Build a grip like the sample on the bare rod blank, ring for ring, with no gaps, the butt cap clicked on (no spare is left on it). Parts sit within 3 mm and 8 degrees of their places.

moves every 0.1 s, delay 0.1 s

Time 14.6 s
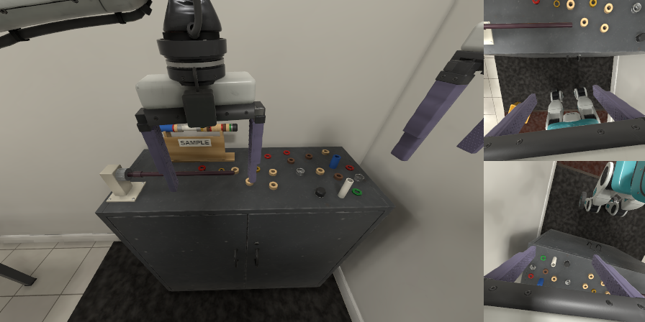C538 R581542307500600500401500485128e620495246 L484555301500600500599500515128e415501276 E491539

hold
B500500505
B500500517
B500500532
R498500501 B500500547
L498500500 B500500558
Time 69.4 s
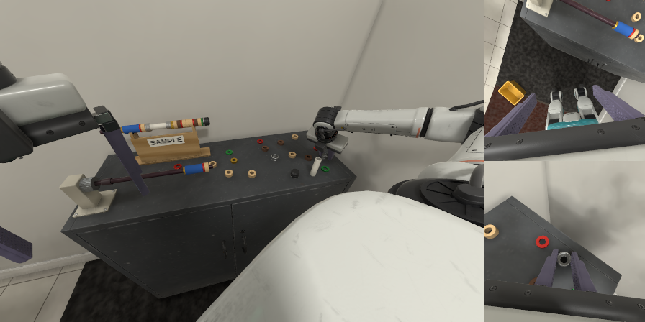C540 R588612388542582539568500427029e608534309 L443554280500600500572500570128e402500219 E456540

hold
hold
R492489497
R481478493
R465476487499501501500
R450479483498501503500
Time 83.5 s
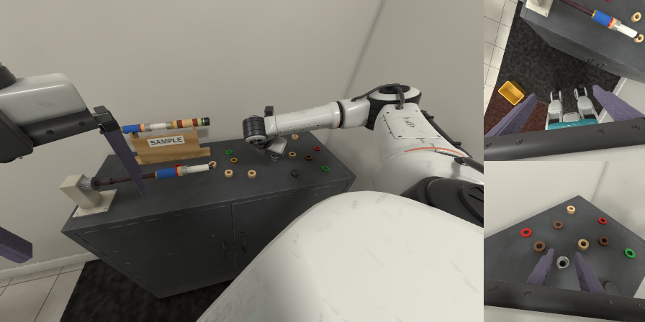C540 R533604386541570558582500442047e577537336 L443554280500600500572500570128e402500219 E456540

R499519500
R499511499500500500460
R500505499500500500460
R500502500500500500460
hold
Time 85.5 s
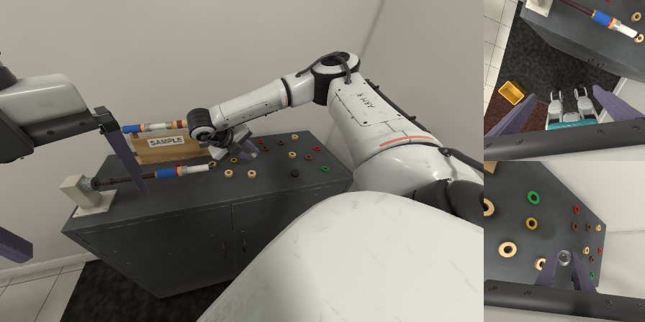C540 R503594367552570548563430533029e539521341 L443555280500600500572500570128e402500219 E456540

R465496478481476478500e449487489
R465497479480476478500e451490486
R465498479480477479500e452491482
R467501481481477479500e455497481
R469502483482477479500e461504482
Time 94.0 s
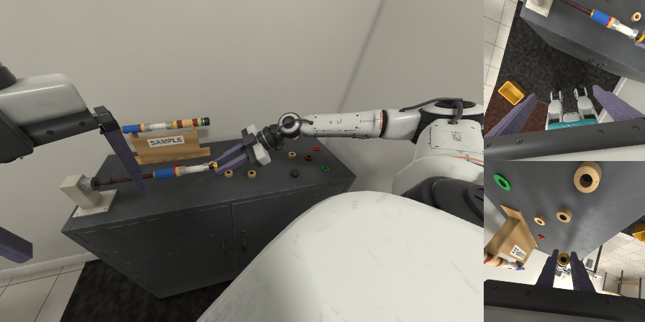C540 R475595351417556496522526406027e596540322 L443555280500600500572500570128e402500219 E456540

R488500497
R482501495
R487501497500500500500
R496501498
hold
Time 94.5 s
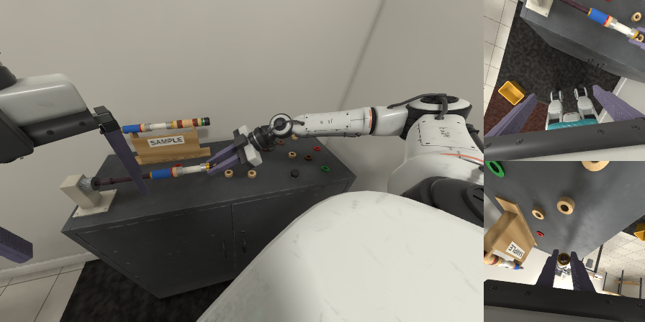C540 R469594349417555496521526406027e593539326 L443555280500600500572500570128e402500219 E456540

hold
R500501500500500500518
hold
hold
hold
hold
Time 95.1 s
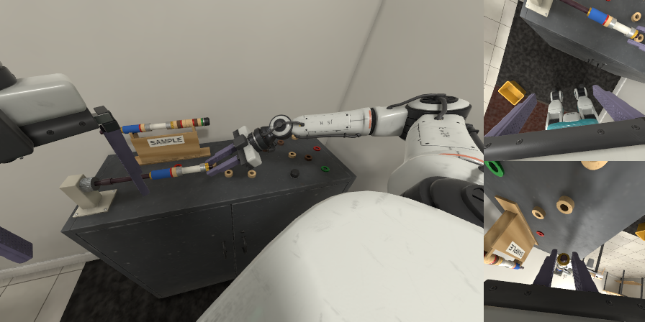C540 R469595349417555496521526406045e593539325 L443555280500600500572500570128e402500219 E456540

hold
R502498500500499498503
R510495501502499492500
R519492504504499484500
R530495507507499474500
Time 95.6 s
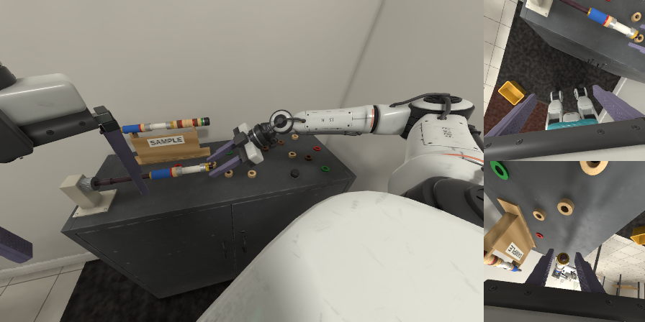C540 R473593350424565497526526407048e593538325 L443554280500600500572500570128e402500219 E456540

R538501511509499465500
R541506514510499461500e472479519 Le500500500
R540509514510499460500
R539511514510499460500
R538515513510499459500
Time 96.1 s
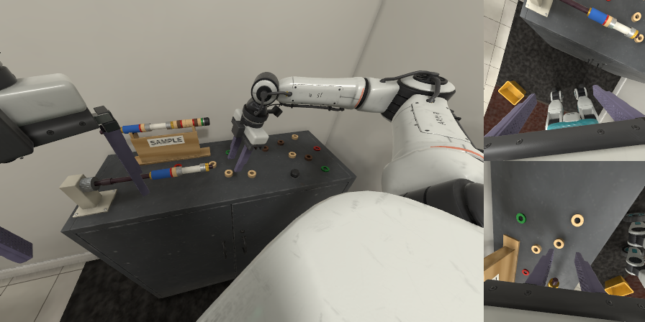C540 R494596357484598511544517412048e579529334 L443554280500600500572500570128e402500219 E456540

R535517512510499459500
R530518510510499461500e437485516
R521516507508498470500e446491510
R511512504505499480500
R505507501502500490500
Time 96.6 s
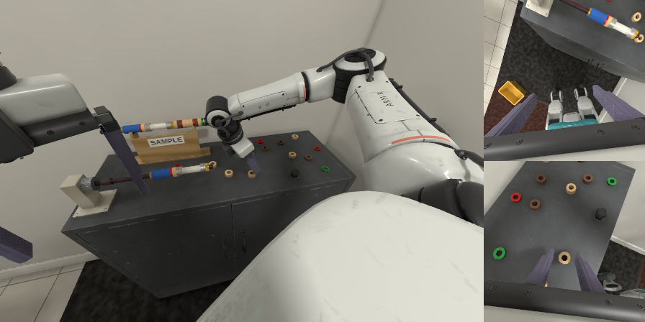C540 R508604362542587526551501414048e551522341 L443554280500600500572500570128e402500219 E456540

R502503500
hold
hold
R499510499
R499518499
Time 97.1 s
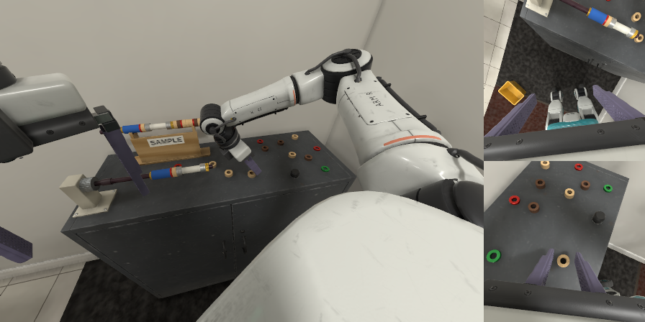C540 R508607361544586526551500414048e549523341 L443554280500600500572500570128e402500219 E456540

R500516500
R500510500500499500460
R501505500500500500460
R500502500500500500460
R500501500500500500467
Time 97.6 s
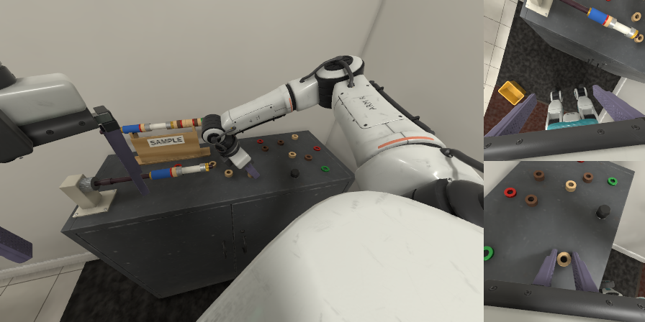C540 R508612362544586526551500414030e548525342 L443554280500600500572500570128e402500219 E456540

hold
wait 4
R498489499497502505500
R494477498493504512500
R488472495488506520500
R482474492485509527500
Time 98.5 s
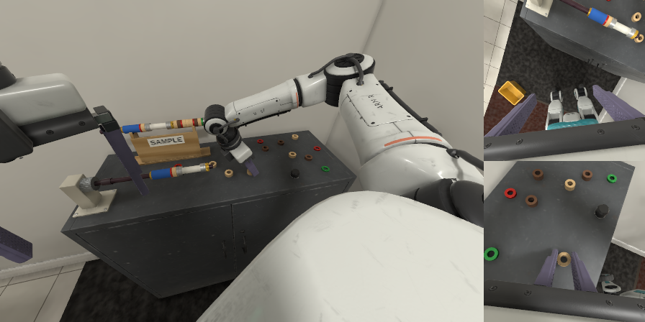C540 R506605361534592518548500412030e558524340 L443554280500600500572500570128e402500219 E456540

R478478491483510531500
R476483491482510531500
R474487491482510531500
R473490490482510531500
R473493490482510531500
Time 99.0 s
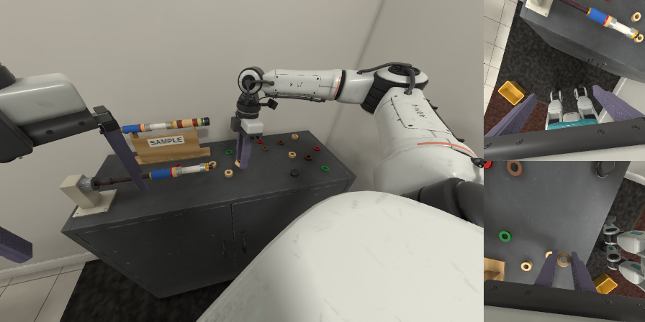C540 R493595356477596485532493405030e579531334 L443554280500600500572500570128e402500219 E456540

R473495490482510532500
R473497490483510532500
R475500491483510530500
R480504493487508523500
R486506496492506516500
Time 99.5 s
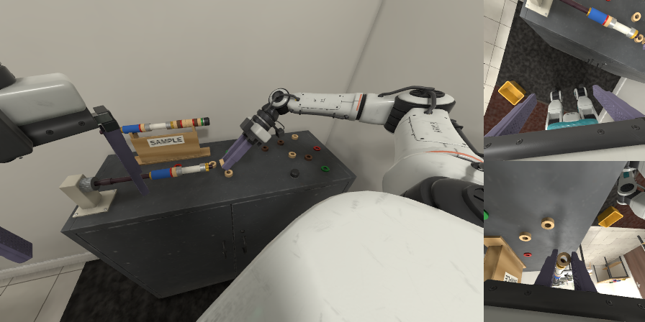C540 R479593351426560468523477405030e588539329 L443554280500600500572500570128e401500219 E456540

R493505498496503508500
hold
hold
hold
hold
R496500498
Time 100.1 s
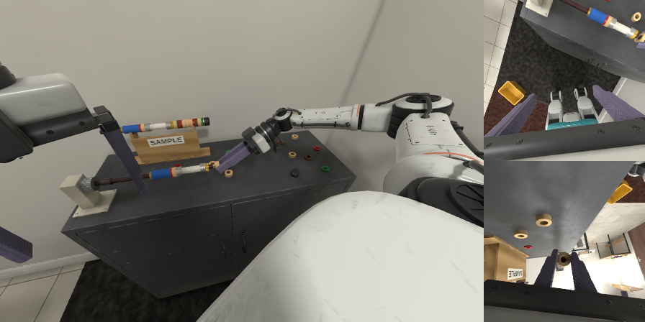C540 R477595350419550468521475406030e589540329 L443554280500600500572500570128e402500219 E456540

R493500498
R492500498
R492500498
R486500496e491496506 Le500500500
R481501495
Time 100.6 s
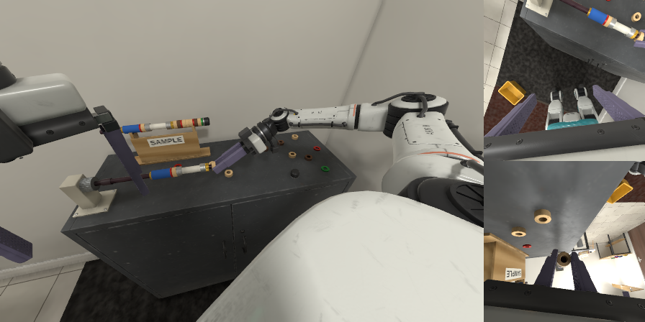C540 R473594349419550468521475406030e586539331 L443554280500600500572500570128e401500219 E456540

R486501496
hold
hold
hold
R500500499500500500518
hold
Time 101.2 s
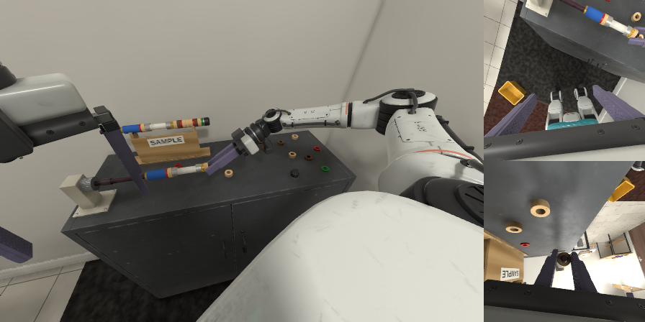C540 R468594348419550469521475406030e584539332 L443554280500600500572500570128e402500219 E456540

hold
hold
R500500501
hold
R502499501500499499500
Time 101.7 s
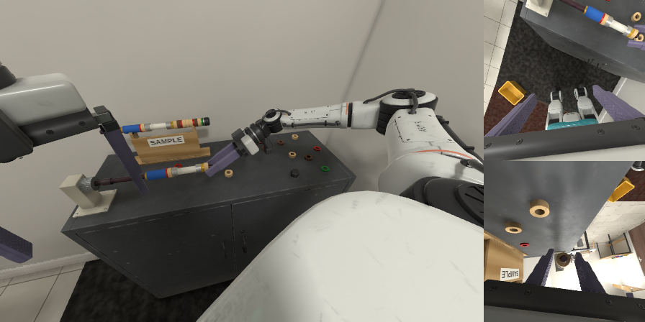C540 R468595348419550468521475406048e584539332 L443554280500600500572500570128e402500219 E456540

R510496507502499493500
R520493516504499486500
R533495527507498477500
R543499537509497469500
R548503544510497465500
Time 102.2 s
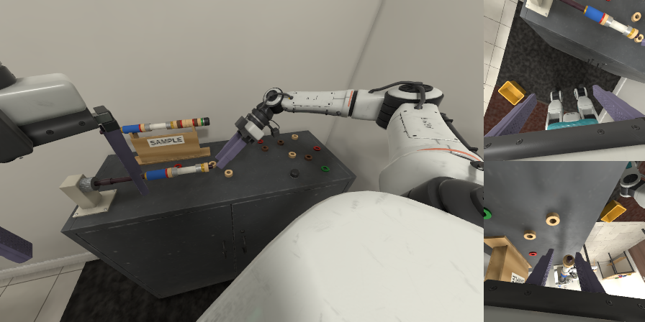C540 R482593359441576472517478404048e581534333 L443554280500600500572500570128e401500219 E456540

R548506546511497464500e466478514
R548509547511497464500e460475513
R548510547511497464500
R548511546512497464500
R546513545512497464500
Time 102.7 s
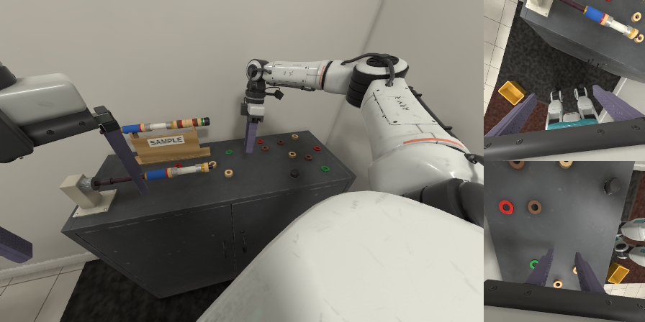C540 R508597384503599489510489401048e560524340 L443554280500600500572500570128e402500219 E456540

R542514543512497463500
R537515537511497464500e446514505
R525514525509497472500e458519503
R514512514506497482500
R506507506503498491500
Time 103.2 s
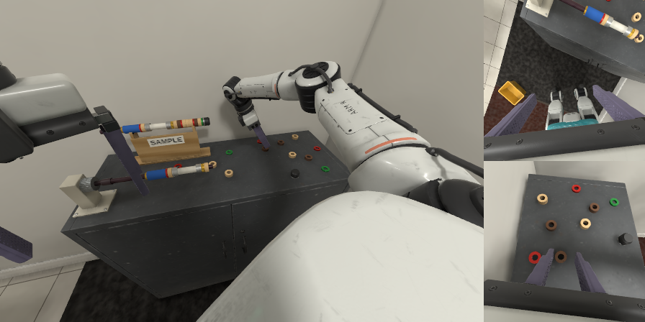C540 R525604401555584506512499401048e536529342 L443554280500600500572500570128e402500219 E456540

R501502502
R500500501501500499500
hold
R500501500
hold
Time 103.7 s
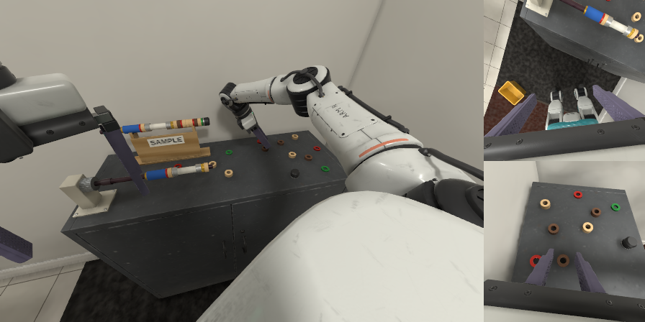C540 R525605402557582507512500401048e535530342 L443554280500600500572500570128e402500219 E456540

hold
R501500500
R501501500
hold
hold
hold
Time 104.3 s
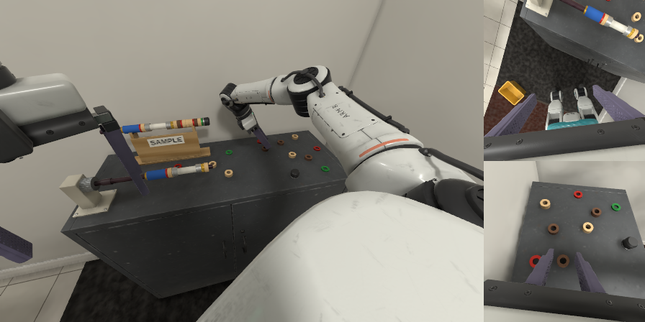C540 R526605402557582507512500401048e535530342 L443554280500600500572500570128e402500219 E456540

R500509500
R501517500e501513501
R500516500
R500511500500500500460
R499505500500500500460
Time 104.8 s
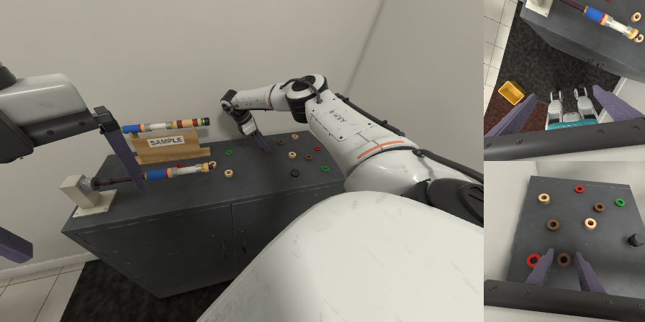C540 R526612401557582507512500401048e534535342 L443555280500600500572500570128e401500219 E456540

R500501500500500500460
hold
R500500500500500500460
hold
hold
hold
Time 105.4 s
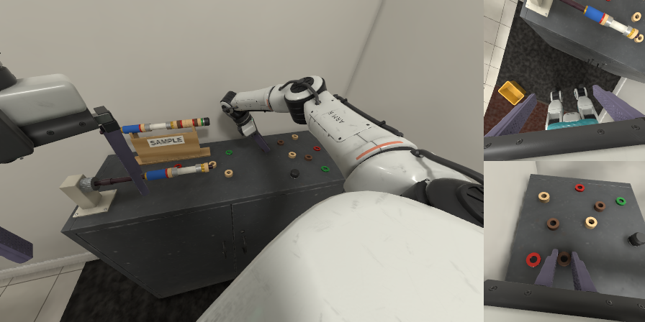C540 R526612402557582507512500401030e534535342 L443555280500600500572500570128e402500219 E456540

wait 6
R495486495499499507500
R488473487497499516500
R476470472495499528500
R464472458493498537500
R455476450491498542500
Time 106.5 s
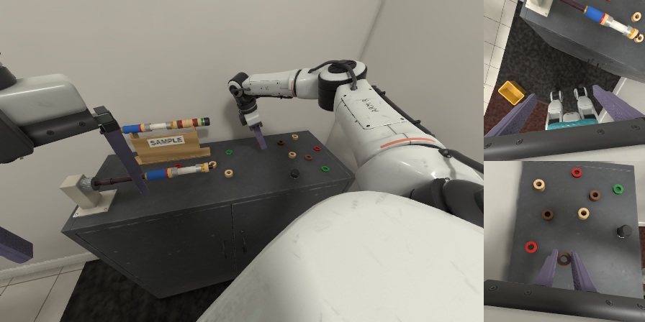C540 R515600390522598503515500401030e558526341 L443555280500600500572500570128e401500219 E456540

R450482446491498543500
R448487445491497543500
R448490444491497543500
R449494447491497544500
R452497452491497542500
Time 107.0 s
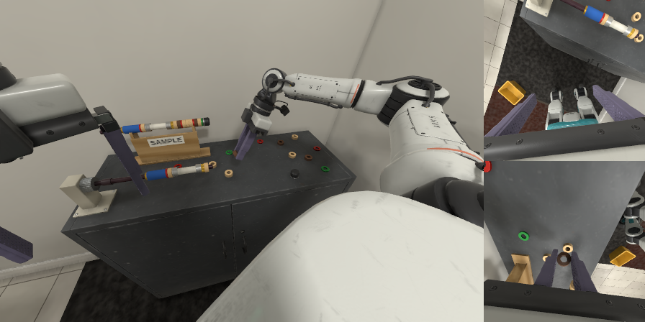C540 R488594360445583488521499402030e588536329 L443555280500600500572500570128e401500219 E456540

R464501467493499533500
R478504482496500522500
R490504492498500512500
hold
hold
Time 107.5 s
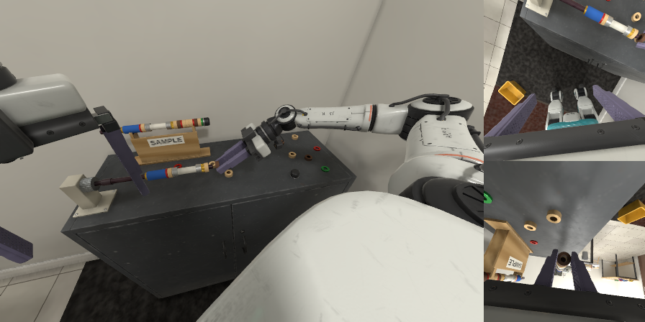C540 R477594350420557482522500403030e593539325 L443555280500600500572500570128e401500219 E456540

hold
R496500500
R493500499
R492501498
R492500498
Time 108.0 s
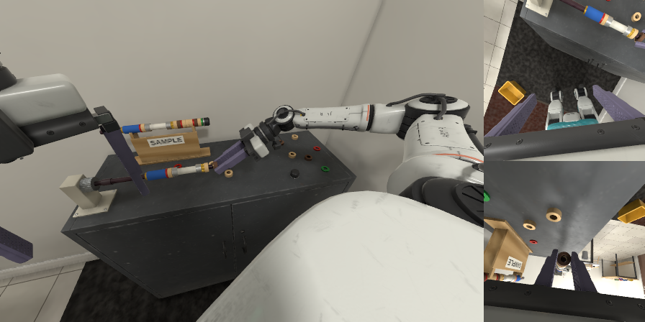C540 R474595350420557482522500403030e592539326 L443555280500600500572500570128e402500219 E456540

R486500497
R479500495
R486500496
R496500498
hold
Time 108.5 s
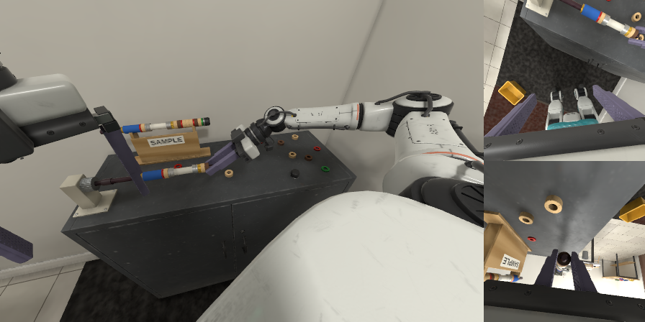C540 R468594349420557482522500402030e588539329 L443555280500600500572500570128e402500219 E456540

hold
R500500500500500500518
hold
hold
hold
R501498500
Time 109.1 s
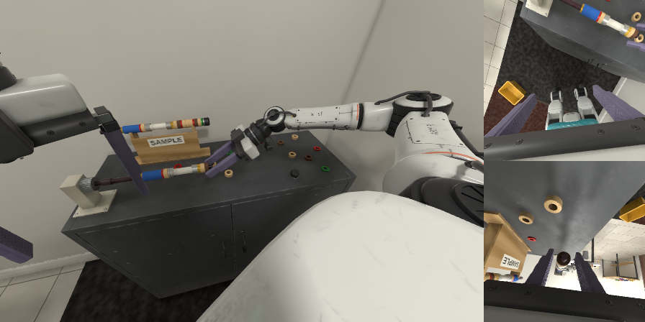C540 R468594349420557482522500402048e588539329 L443555280500600500572500570128e402500219 E456540

R504486502501499499500
R506472504504496497500
R503462509512488492500e489486507 Le500500499
R497460514520480487500
R487473518525476484500
